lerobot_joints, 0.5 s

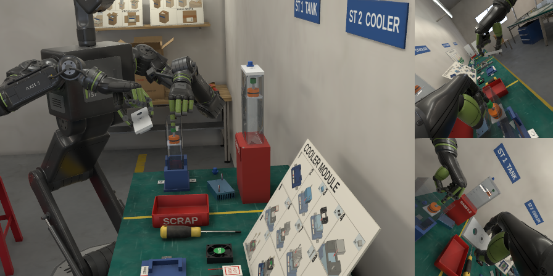R joints 74 57 -55 115 75 -53 0, 522 -153 1046, 43 14 -89, 53 76 38, 28, tips 14 17 124, 14 76 125, 7 45 62, -10 43 56, -22 41 51. L joints 51 27 -40 121 49 -76 26, 470 6 982, 19 -30 -93, -71 62 -34, 0, tips 21 -44 81, 17 -49 125, 6 -43 75, -10 -40 66, -22 -38 59. Torso joints 356. Base. Camera 1565 -890 1389, -69 65 -31, 69 72 -3
{"right_j1.pos": 73.8, "right_j2.pos": 57.4, "right_j3.pos": -55.4, "right_j4.pos": 114.7, "right_j5.pos": 75.3, "right_j6.pos": -53.4, "right_j7.pos": -0.2, "right_grip.pos": 29, "right_thumb_x.pos": 14.1, "right_thumb_y.pos": 17.4, "right_thumb_z.pos": 124.2, "right_index_x.pos": 14.4, "right_index_y.pos": 75.6, "right_index_z.pos": 125.3, "right_middle_x.pos": 6.7, "right_middle_y.pos": 45.3, "right_middle_z.pos": 62.5, "right_ring_x.pos": -9.9, "right_ring_y.pos": 42.9, "right_ring_z.pos": 56.1, "right_little_x.pos": -21.8, "right_little_y.pos": 41.5, "right_little_z.pos": 50.9, "left_j1.pos": 51.2, "left_j2.pos": 27.0, "left_j3.pos": -40.1, "left_j4.pos": 120.7, "left_j5.pos": 48.7, "left_j6.pos": -75.6, "left_j7.pos": 25.6, "left_grip.pos": 0, "left_thumb_x.pos": 21.2, "left_thumb_y.pos": -44.3, "left_thumb_z.pos": 80.8, "left_index_x.pos": 17.5, "left_index_y.pos": -48.9, "left_index_z.pos": 124.9, "left_middle_x.pos": 6.1, "left_middle_y.pos": -43.1, "left_middle_z.pos": 74.7, "left_ring_x.pos": -10.1, "left_ring_y.pos": -39.9, "left_ring_z.pos": 66.2, "left_little_x.pos": -22.3, "left_little_y.pos": -38.3, "left_little_z.pos": 59.3, "t1.pos": 355.8, "forward.pos": 0.0, "left.pos": 0.0, "turn_left.pos": 0.0}

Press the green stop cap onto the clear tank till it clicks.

{"right_j1.pos": 73.9, "right_j2.pos": 57.2, "right_j3.pos": -55.4, "right_j4.pos": 114.3, "right_j5.pos": 75.4, "right_j6.pos": -53.5, "right_j7.pos": -0.4, "right_grip.pos": 13, "right_thumb_x.pos": 15.3, "right_thumb_y.pos": 38.4, "right_thumb_z.pos": 120.3, "right_index_x.pos": 16.9, "right_index_y.pos": 55.3, "right_index_z.pos": 121.1, "right_middle_x.pos": 6.7, "right_middle_y.pos": 45.4, "right_middle_z.pos": 62.5, "right_ring_x.pos": -10.0, "right_ring_y.pos": 42.8, "right_ring_z.pos": 55.9, "right_little_x.pos": -21.3, "right_little_y.pos": 41.0, "right_little_z.pos": 51.2, "left_j1.pos": 50.1, "left_j2.pos": 27.4, "left_j3.pos": -40.4, "left_j4.pos": 120.5, "left_j5.pos": 48.3, "left_j6.pos": -74.7, "left_j7.pos": 25.0, "left_grip.pos": 0, "left_thumb_x.pos": 21.2, "left_thumb_y.pos": -44.2, "left_thumb_z.pos": 80.7, "left_index_x.pos": 16.5, "left_index_y.pos": -47.5, "left_index_z.pos": 124.8, "left_middle_x.pos": 6.1, "left_middle_y.pos": -43.1, "left_middle_z.pos": 74.6, "left_ring_x.pos": -10.1, "left_ring_y.pos": -39.9, "left_ring_z.pos": 66.1, "left_little_x.pos": -22.3, "left_little_y.pos": -38.3, "left_little_z.pos": 59.2, "t1.pos": 355.5, "forward.pos": 0.0, "left.pos": 0.1, "turn_left.pos": 0.0}
